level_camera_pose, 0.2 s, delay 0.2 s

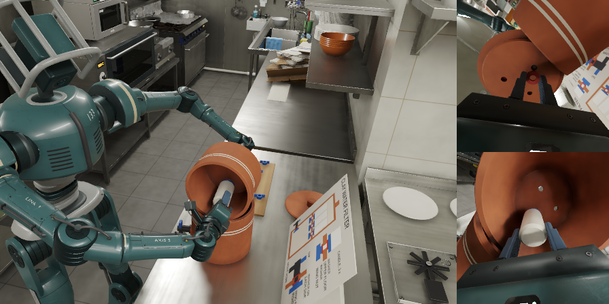R 10 699 886, 22 5 97, 55 -83 -8, 49. L 50 693 1035, -21 -6 -98, 84 50 -21, 26. Base. Camera 919, 2 51 86, 100 -4 0
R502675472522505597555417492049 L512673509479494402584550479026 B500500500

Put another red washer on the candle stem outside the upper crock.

R503675474522505597555417492039 L512673509479494402584550479001
